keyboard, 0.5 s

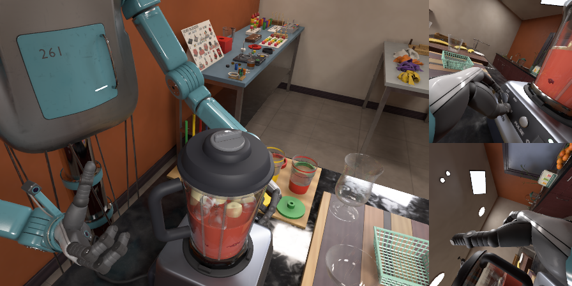R -115 333 302, 83 -51 22, 21 -8 -97, 71, tips 83 -3 105, 23 80 105, 5 84 111. L 120 528 475, -43 39 -82, -86 11 50, 13, tips 14 -28 124, 15 -66 125, 7 -45 63. Base. Camera 651, 3 56 83, 100 -5 0

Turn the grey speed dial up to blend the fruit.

R> z2 thumb -2 -1 1 L> x13
